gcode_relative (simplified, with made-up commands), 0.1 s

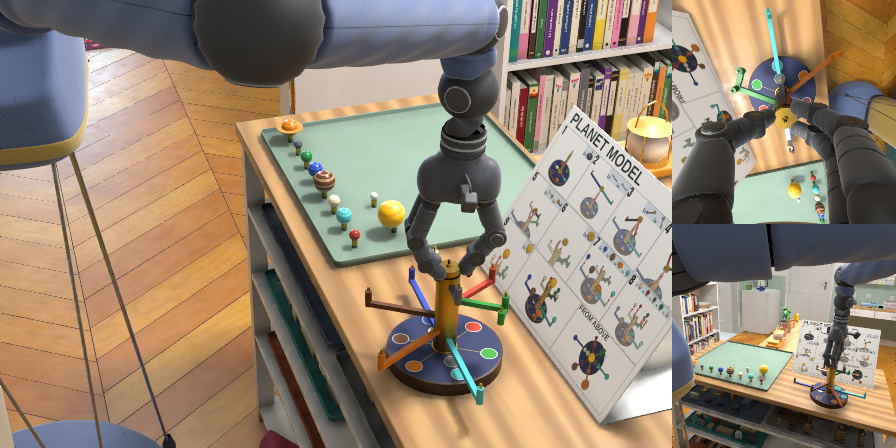R 659 -429 171, -4 0 -100, -98 18 4, 18, tips 0 -22 176, 15 17 176, -15 20 178. Base. Camera 273 -1669 1047, 15 83 -53, 98 -18 -1

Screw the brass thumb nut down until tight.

G91 G1 X0.1 Y0.3 Z0.2 A-0.4 B0.3 C7.3 S3.1
